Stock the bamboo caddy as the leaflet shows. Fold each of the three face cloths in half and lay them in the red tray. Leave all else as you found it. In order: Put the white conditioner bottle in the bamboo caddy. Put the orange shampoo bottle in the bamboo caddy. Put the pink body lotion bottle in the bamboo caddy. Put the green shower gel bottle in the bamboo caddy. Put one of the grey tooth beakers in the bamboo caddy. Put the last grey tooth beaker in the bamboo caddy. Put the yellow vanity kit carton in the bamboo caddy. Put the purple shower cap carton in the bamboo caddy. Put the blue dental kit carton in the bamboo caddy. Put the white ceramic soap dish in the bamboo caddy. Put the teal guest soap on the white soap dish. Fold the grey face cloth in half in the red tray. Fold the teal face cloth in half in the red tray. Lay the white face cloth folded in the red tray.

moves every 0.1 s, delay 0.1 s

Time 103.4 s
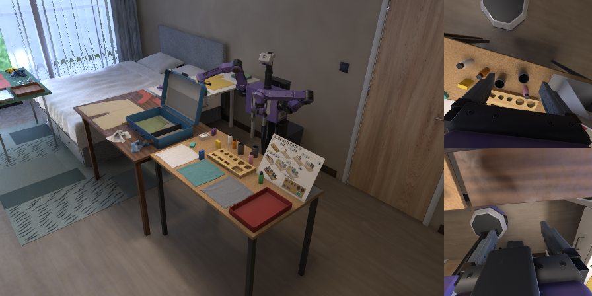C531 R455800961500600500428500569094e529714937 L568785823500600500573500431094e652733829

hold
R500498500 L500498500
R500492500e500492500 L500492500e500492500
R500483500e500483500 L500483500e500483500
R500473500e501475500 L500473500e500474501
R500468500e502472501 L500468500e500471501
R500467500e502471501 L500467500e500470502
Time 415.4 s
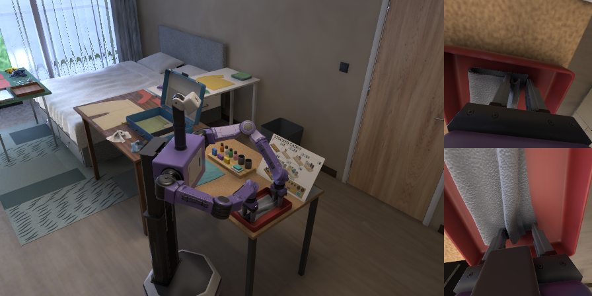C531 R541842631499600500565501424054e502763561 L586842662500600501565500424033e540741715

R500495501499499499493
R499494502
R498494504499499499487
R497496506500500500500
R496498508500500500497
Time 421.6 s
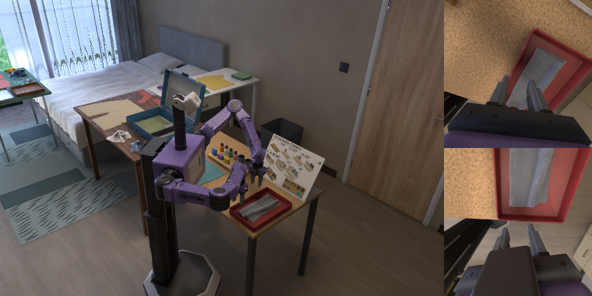C531 R525814633500600499582499442040e500746554 L554814675500600499582500443039e521718740

hold
hold
R501502503500501499500 L503502500500501499500
R502505505499502498497 L506505501500503499497
R504509509498505497500 L511510502499505498500
R506513511498507496497 L516513503498506497500
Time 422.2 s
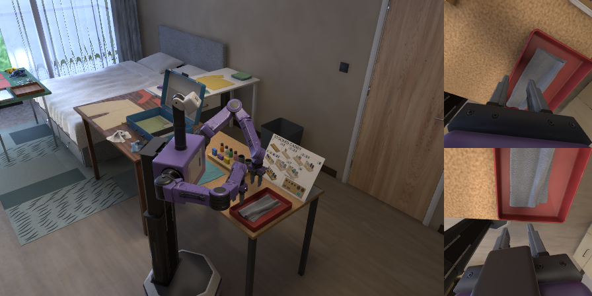C531 R525815633501600499581499442037e500745555 L554815675501600499582499443036e521718741

R508517515497509496500 L521517505497508496500
R509520517497510495497e509506524 L524519505496510495495
R510522519496510495500e510509529 L526521506496511495500
R510523519496511495500 L526522505496511495500
R509524517496510495500 L524523505496510495500
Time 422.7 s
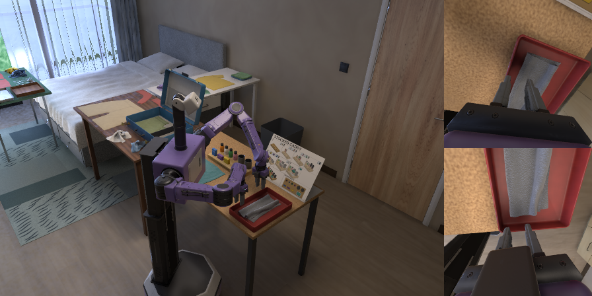C531 R528822639506600494574491433031e504747564 L562821677505600495574493434031e523723742

R508525515496509495497 L522525504496509495497
R506528510 L517528503496507496500
R504529506499504498500e503516513 L511530501497505497500
R502528502500502499500e501519507 L506529500e507511497
R501525500e500518504 L503526499e509514494
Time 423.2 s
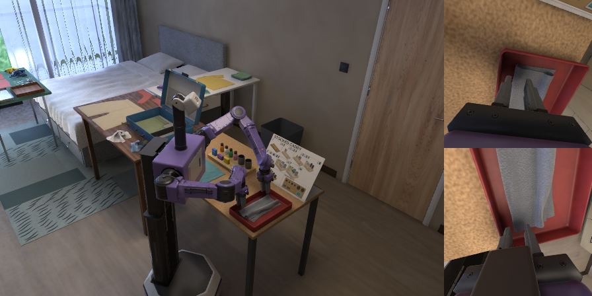C531 R531832645510599488565484426028e506751574 L570832678510599489565485426028e526731743

R501519499 L501520499
R500515499 L500516499
R500509500
L500505500500500500500
R500501500
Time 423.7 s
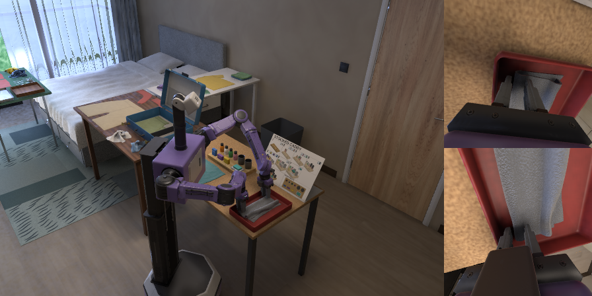C531 R531840645510599488564484425028e506756575 L571840678510599488565484425028e529735740

hold
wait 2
R500501500
L500501500
R500502500 L500502500
R500502500
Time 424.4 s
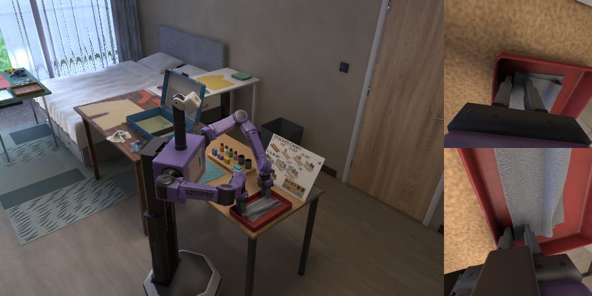C531 R532841645511599488564484425028e506756576 L571841678510599488564484425028e529735740

R500502500 L500502500
R500503499 L500502500
L500502499
R500503499
hold
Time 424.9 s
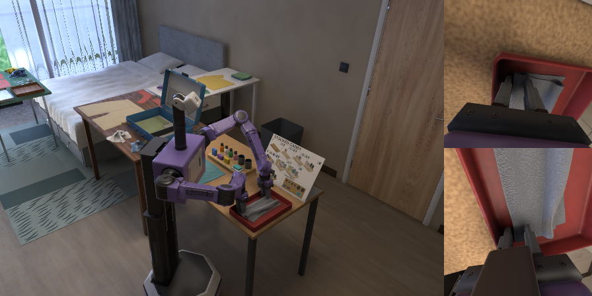C531 R532842645511599488564484425028e506757576 L571842678510599488564484425028e530735740

hold
L500500500
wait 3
R500501500 L500501500
L500502500
hold
L500502499
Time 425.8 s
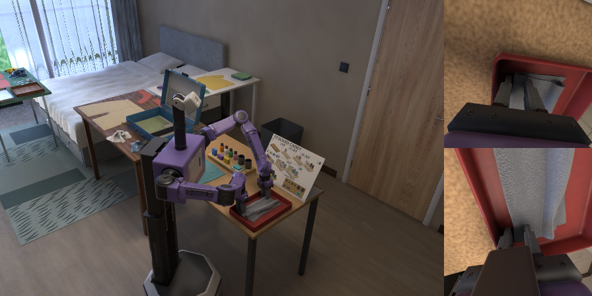C531 R532842645511599488564484425028e506757576 L571842678510599488564484425028e530736740

R500502499
R500502499500500500493 L500501499500500500493
hold
R500501500 L500501500
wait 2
L500502500
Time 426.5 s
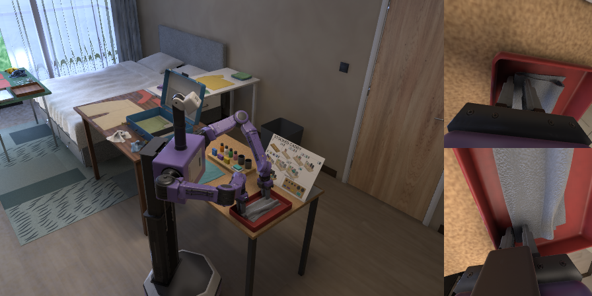C531 R532843645511599488564484425021e506757576 L571843678511599488564484425021e530736739

hold
L500501500
R500502500
hold
L500502500
hold
hold
hold
L500501500
hold
R500501500
L500502500
hold
R500502500
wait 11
R500501500
hold
R500502500
hold
hold
hold
R500501500
hold
R500502500
hold
hold
hold
R500501500
hold
R500502500
hold
hold
hold
R500501500
R500501500500500500490 L500502500501500500490
R500502500500500500490 L500502500501500500490
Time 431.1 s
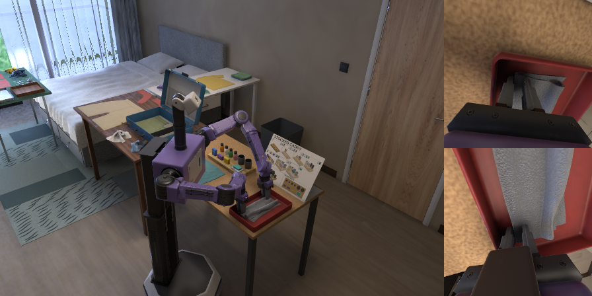C531 R532843645511599488564484425021e506757576 L571843678511599488564484425021e530736739

hold
L500503501500500501500
R499502501500500501495 L500503501500500501495
L500502501
R500502500
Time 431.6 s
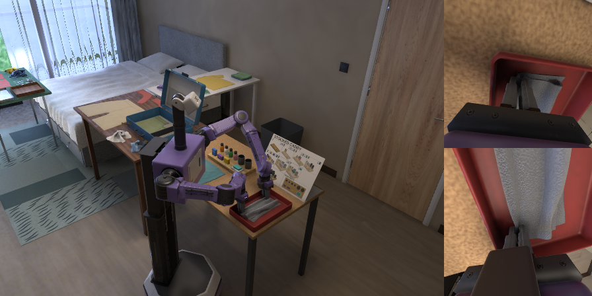C531 R532842645511599488564483425008e506756576 L571843677511599488564484425007e530736739

hold
R500501500
L500503501
hold
hold
hold
R500502500
L499502502
hold
L500503501
L500503501
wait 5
L500502501
hold
hold
L500503501
hold
R500501500
hold
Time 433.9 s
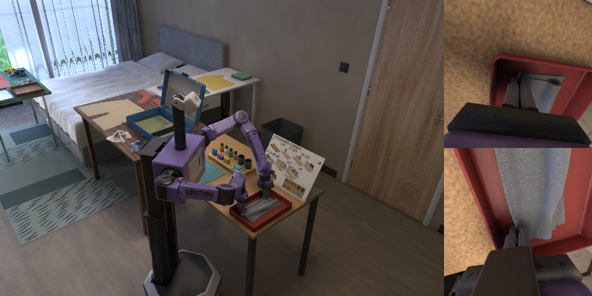C531 R532842645511599488564484425008e506756576 L571843678511599488564484425007e530736739

R500502500 L500502501
hold
hold
L500503501
R500501500
hold
hold
R500502500 L500502501
hold
hold
L500503501
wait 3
L500502501
hold
hold
L500503501
R500501500
hold
hold
R500502500 L500502501
hold
hold
L500503501
hold
hold
L500502501
hold
hold
R500501500 L500503501
hold
hold
R501499499501500500500 L501500500501500501500
R501495499502500501500 L501497500
R502491497502500502500 L503492498502500502500
R504486495503500503500 L504486497503500502500
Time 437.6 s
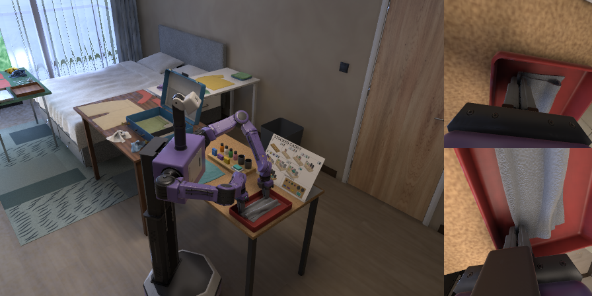C531 R532841644510599489565485425008e506756576 L571842678510599489565485425007e530735739

R505482493503500503500 L506481495504500503500
R506478492504500503500e498493484 L506478493504500503500
R506477491504500503500e497493482 L507476491504500503500
R508477490504501503500e497494483 L509476491503500503500
R509477489503501503500 L510477490503500503500
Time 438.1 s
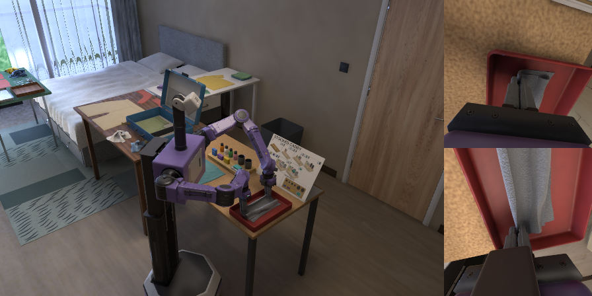C531 R534834642507600494565491425007e505753570 L574834675506600493565491425007e531732736

R510479488 L510478488
R511479486501500502500 L511479487502500502500
R511479486501500502500 L511479487e503496488
R511479486502500502500 L511479487502500501500
R511479487 L511479487502500501500
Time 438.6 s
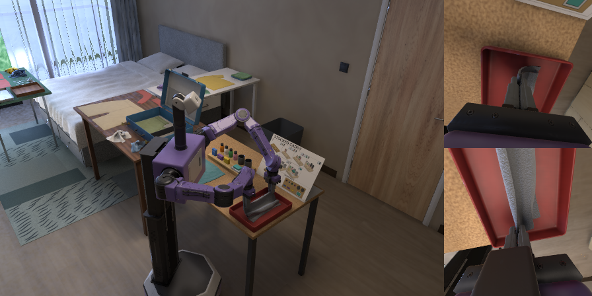C531 R538825636503600497565495424008e504749565 L578825670503600496565495424007e532728730

R512479486502500501500 L512478487
R511479487e496493490 L511479487502500501500
R511480486501500502500e496496490 L511479487
R511480487501500502500 L511479487502500501500
R510481488 L510481488501500501500
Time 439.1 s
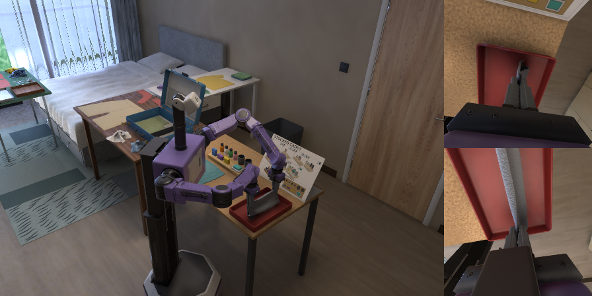C531 R543816631502600499565498424008e502746560 L583817665501600499565498424007e533726725

R509483489501500501500 L509484490501500502500
R507487491501500501500 L507487492
R505490493 L506490494
L503494496501500500500
hold
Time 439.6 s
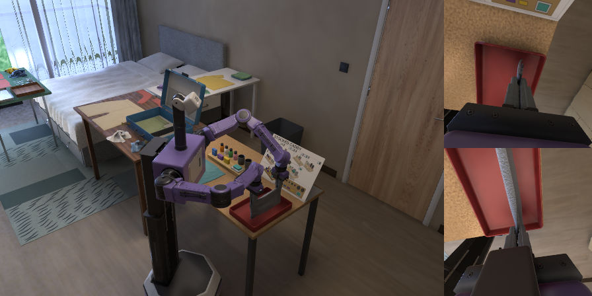C531 R546810627500600500565500424008e501744558 L586811661500600500565500424007e534724720

hold
hold
hold
hold
hold
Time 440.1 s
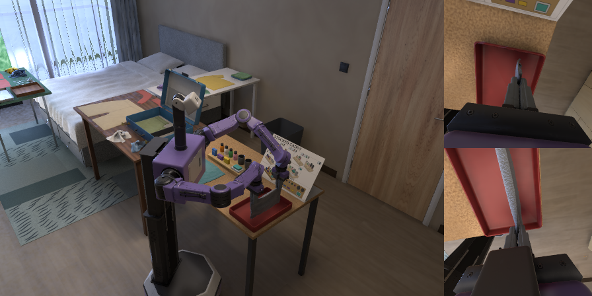C531 R547810627500600500565500424008e501743557 L586810661500600500565501424007e534724719

hold
hold
hold
hold
hold
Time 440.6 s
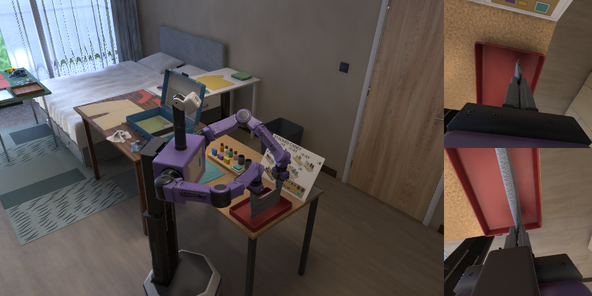C531 R547810627500600500565500424008e501743557 L586810661500600500565501424007e534724719

hold
hold
R501501498 L502501499
R503502497 L503502497
R505504494 L505504494
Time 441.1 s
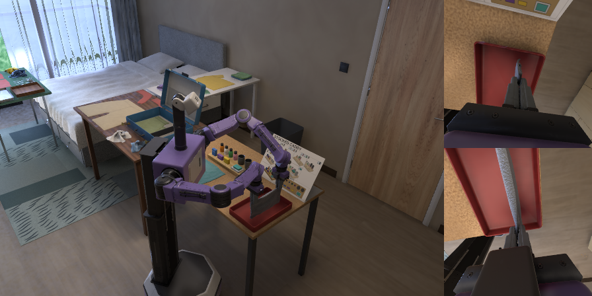C531 R547810627500600500565500424008e501743557 L586811661500600500565500424007e534724719

R507506492 L507505491
R508508489 L509507489
R508510489 L509509489
R504512495e500510498 L503511495
R498513502 L497512502499500499500
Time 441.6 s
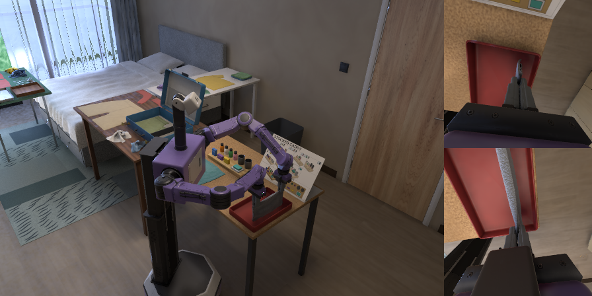C531 R550813623500600501565500424008e501745556 L589813657499600501565501424007e536726714

R492512509 L492512509
R489511513499500500500 L490511513
R488511514498500499500 L489511514499500499500
R488512513 L489511513498500499500
R489512512498500498500 L489512512498500498500e496503520
